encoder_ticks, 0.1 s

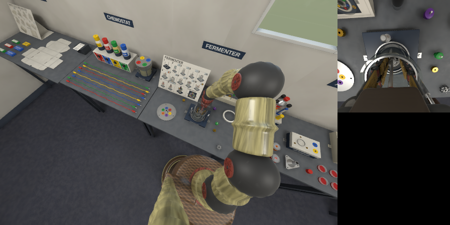R joints -17 21 36 97 1 27 19, 517 146 846, -2 0 -100, -5 -100 0, 39. Torso joints 251. Base. Camera 34 218 1721, 40 17 -90, 40 -92 0
1860,2287,2453,3156,2054,2352,2262,39,251,0,0,2048

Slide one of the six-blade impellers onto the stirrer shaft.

1859,2280,2451,3160,2051,2358,2266,46,251,0,0,2048
